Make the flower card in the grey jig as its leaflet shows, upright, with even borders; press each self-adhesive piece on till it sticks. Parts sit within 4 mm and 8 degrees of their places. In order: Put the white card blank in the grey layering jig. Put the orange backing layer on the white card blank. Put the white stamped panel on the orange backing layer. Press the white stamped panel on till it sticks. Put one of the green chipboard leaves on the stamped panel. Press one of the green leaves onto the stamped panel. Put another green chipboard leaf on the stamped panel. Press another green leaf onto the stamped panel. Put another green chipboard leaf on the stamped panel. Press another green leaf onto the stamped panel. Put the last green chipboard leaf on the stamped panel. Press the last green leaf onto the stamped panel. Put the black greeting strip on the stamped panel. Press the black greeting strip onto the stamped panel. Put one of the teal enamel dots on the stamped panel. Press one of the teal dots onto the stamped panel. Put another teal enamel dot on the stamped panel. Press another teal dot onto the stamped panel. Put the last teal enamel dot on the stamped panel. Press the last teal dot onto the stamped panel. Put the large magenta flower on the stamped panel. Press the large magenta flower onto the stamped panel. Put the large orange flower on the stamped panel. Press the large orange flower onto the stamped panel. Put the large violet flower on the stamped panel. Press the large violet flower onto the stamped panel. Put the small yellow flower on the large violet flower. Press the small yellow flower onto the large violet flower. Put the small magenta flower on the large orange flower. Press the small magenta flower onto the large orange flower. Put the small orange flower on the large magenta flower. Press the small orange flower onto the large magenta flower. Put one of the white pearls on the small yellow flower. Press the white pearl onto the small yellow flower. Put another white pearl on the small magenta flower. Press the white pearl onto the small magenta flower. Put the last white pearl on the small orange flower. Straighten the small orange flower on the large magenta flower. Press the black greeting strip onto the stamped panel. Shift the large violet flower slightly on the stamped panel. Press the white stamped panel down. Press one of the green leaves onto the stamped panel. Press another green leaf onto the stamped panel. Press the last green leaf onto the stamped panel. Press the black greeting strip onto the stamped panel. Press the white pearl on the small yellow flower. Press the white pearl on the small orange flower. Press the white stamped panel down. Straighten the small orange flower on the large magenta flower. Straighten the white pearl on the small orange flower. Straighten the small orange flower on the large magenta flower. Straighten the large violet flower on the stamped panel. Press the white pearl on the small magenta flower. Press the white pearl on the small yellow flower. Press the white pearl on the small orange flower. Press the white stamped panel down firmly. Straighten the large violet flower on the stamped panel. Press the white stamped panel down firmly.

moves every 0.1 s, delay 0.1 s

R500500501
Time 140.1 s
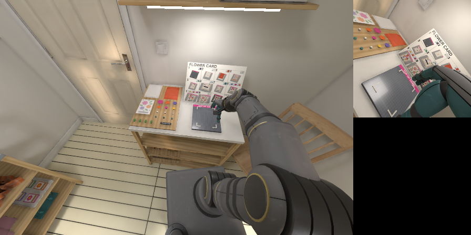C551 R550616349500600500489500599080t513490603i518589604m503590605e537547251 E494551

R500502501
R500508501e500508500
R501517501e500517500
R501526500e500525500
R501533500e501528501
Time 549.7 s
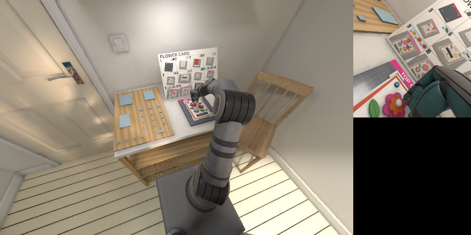C550 R530633399497600504452495588000t518537568i515540605m505537562e539555304 E482550

R500503498
R501501497
hold
hold
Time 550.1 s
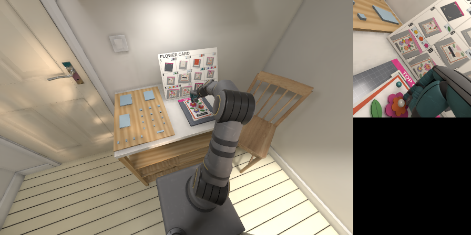C550 R530635398497600505452495588000t518537568i515540605m505537562e540555305 E482550

hold
hold
R501500499
R501500498
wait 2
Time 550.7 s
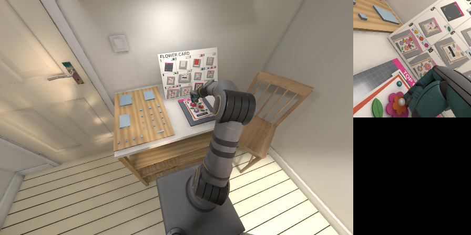C550 R530635398497600505452495588000t518537568i515540605m505537562e540555304 E482550

hold
hold
R501495498500503500500
R501490496501506500500
R503485492502510501500
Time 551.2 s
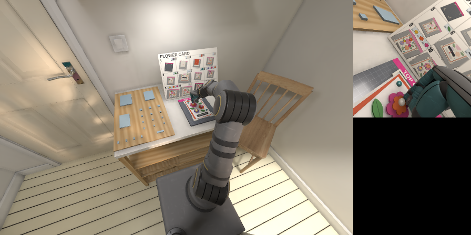C550 R530635397497600505453495588000t518537568i515540605m505537562e540555304 E482550

R504483490502512501500
R504487491501510501500
R502492495
hold
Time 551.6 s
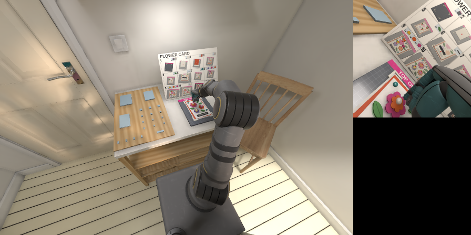C550 R531630395497600507463492593000t518537568i515540605m505537562e537552298 E482550

R500499500500501500500
hold
hold
Ri500501500
Rt500501506i499507502
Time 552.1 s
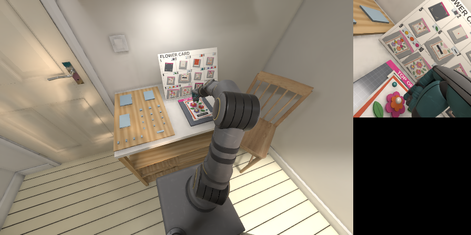C550 R531629394497600507465492593000t518537568i515540605m505537562e537551297 E482550

Rt499493524i498524504
Rt496473536i498539502
Rt496457529i499540497
Rt497460515i500528496
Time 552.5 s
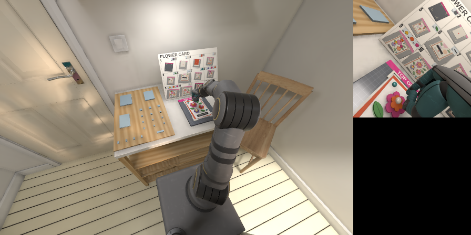C550 R531629394497600507465492593004t516532589i513561608m505537562e537551297 E482550

Rt498474501i500516496
Rt499488498
hold
Rt500503501i500498501
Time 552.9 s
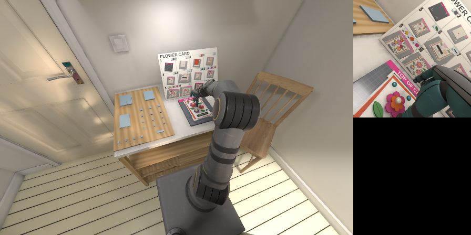C550 R531629394497600507465492593058t513491604i513588604m505537562e537551297 E482550

Rt500508500i500492501
Rt500512496i500489497
Rt500513490i500488492
Rt500511487i500491489
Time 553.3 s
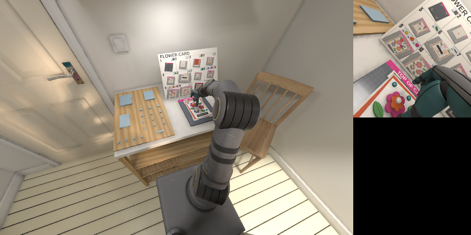C550 R531629394497600507465492593048t513498604i512581606m505537562e537551297 E482550

Rt500509490i500492488
Rt501511494i501491493
Rt501510497i501490496
Rt500505499i500498499
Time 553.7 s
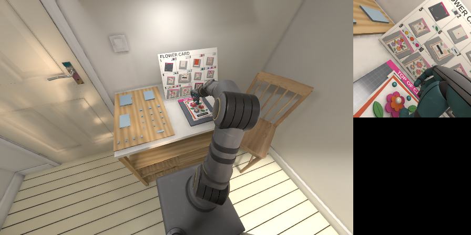C550 R531629394497600507465492593028t513512592i513568593m505537562e537551297 E482550

Rt500502499i500497499m500500499
Rt500498500i500498500m501500500
Rt500501500i500495500
Rt500502500i500496500m500500501
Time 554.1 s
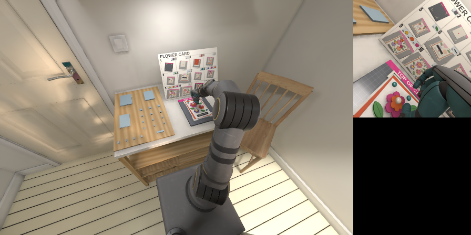C550 R531629394497600507465492593020t513517590i514563591m505537562e537551297 E482550

hold
Ri500498500m499500500
Ri500500501
Ri500499500
R500506500t501501500i500501500
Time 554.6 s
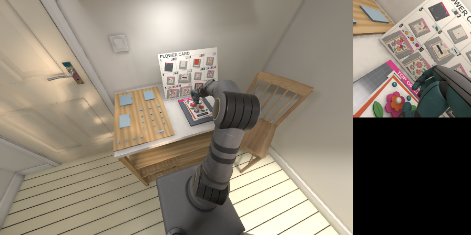C550 R531629394497600507465492593016t513519590i514559592m505537562e537551297 E482550

R500512500
R500518500
R500519500
R500515500
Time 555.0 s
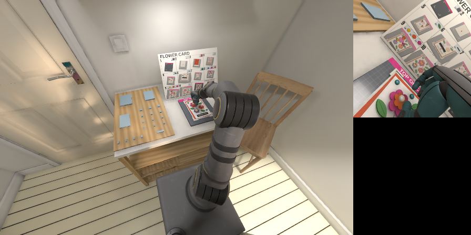C550 R531633394497600507465492593016t514520590i514560592m505537562e537552298 E482550

hold
hold
hold
hold
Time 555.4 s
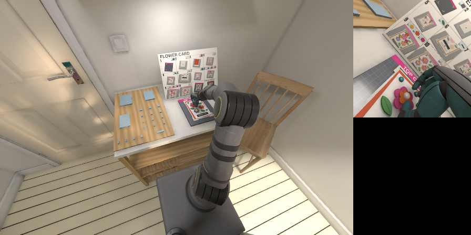C550 R531636394497600507465492593016t514520590i514560592m505537562e538552300 E482550

R500503501503499501500
R500506500506498502500
R501508500506498502500
R501507500
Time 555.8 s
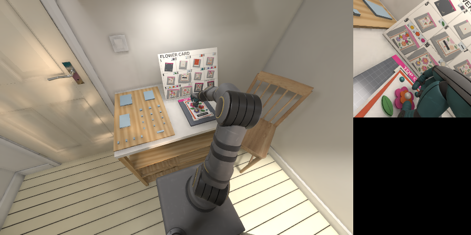C550 R529636397496599510464489593016t514520590i514560592m505537562e538552302 E482550

R500505500502500501500
hold
R500501500
Rt500502500i500497500
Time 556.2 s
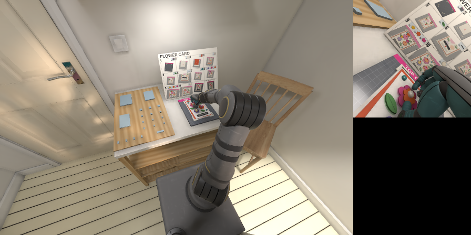C550 R531639394495599513464486592016t514520590i514560592m505537562e542553300 E482550

Rt500505500i500495500
hold
Ri500496500
Rt500498500i500499499
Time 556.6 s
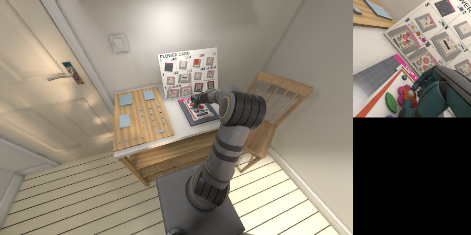C550 R531639394495599513464486592011t514523591i514557592m505537562e542553300 E482550

Rt500502498i501495497m501500499
Rt501506497i502491496m501500497
Rt501510496i502489495
Ri502491497m500500497
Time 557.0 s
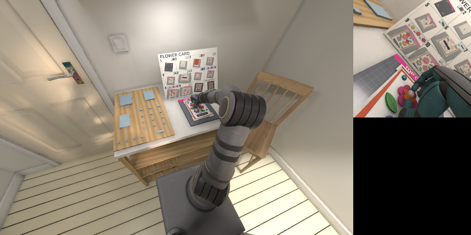C550 R531638395495599513464486592009t515523590i515554590m506537560e542553300 E482550

Rt501510496i501492497m500500497
Rt500504499i500497500
Rt500499501i500500501m500500497
Rt500496502i500502502
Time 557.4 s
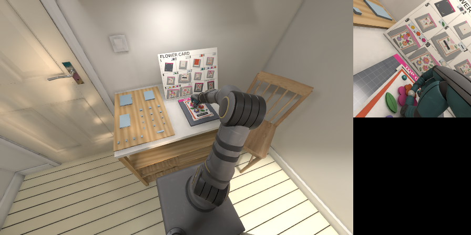C550 R531639394495599513464486592001t515529589i516549589m506537557e542553300 E482550

hold
Rt500500501i500500501m500500502
Ri499503500m500500503
Rt500500501i499503500m500499506
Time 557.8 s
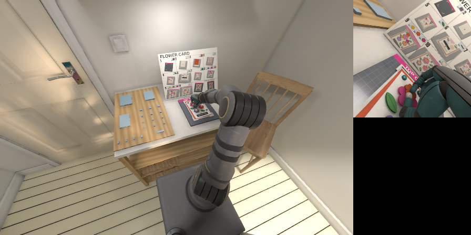C550 R531639394495599513464486592005t515526590i516550591m506537556e542553300 E482550

Rt500499500m500500505
Ri500502501
hold
hold
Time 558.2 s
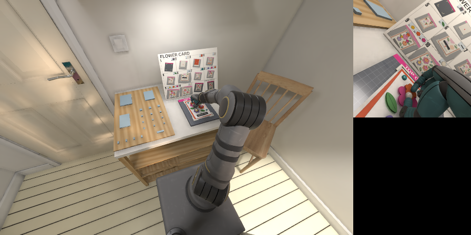C550 R531639394495599513464486592007t515526590i515553591m506536562e542553300 E482550

hold
hold
hold
hold
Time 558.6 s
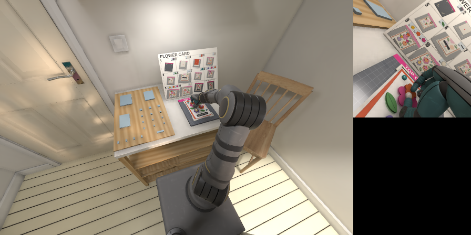C550 R531639394495599513464486592007t515525590i515554592m506537562e542553300 E482550

hold
hold
hold
hold
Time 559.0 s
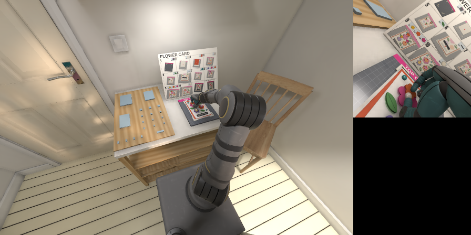C550 R531639394495599513464486592007t515525590i515554592m506537562e542553300 E482550

hold
hold
hold
hold
hold
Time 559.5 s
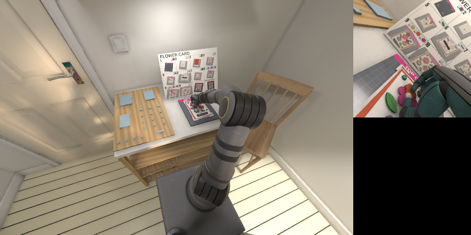C550 R531639394495599513464486592007t515525590i515554592m506537562e542553300 E482550

hold
hold
hold
hold
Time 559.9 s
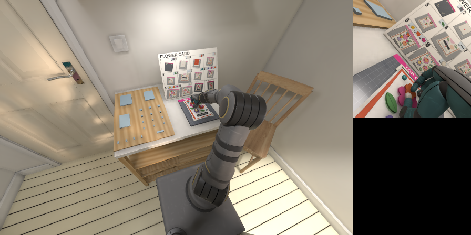C550 R531639394495599513464486592007t515525590i515554592m506537562e542553300 E482550

hold
hold
hold
hold
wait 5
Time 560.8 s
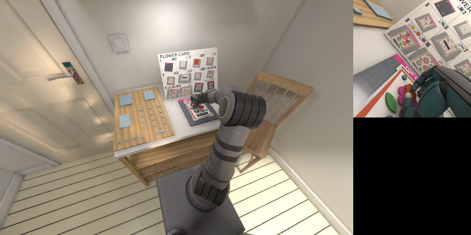C550 R531639394495599513464486592007t515525590i515554592m506537562e542553300 E482550

hold
hold
hold
hold
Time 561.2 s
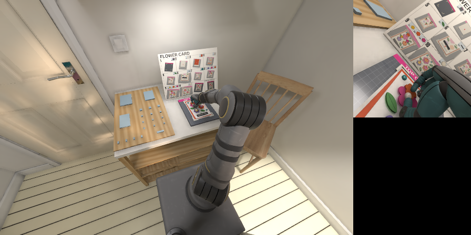C550 R531639394495599513464486592007t515525590i515554592m506537562e542553300 E482550

hold
hold
hold
hold
hold
